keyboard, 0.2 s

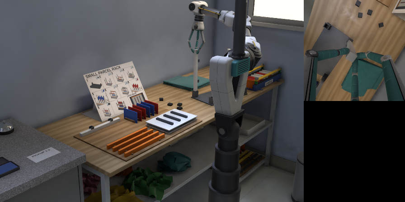R 283 617 2533, -10 99 -8, -69 0 73, 11, tips 0 -20 198, 0 7 197, -7 6 196. Base. Camera 945, 0 36 93, 100 0 0

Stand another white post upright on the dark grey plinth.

> d1 f5 z24
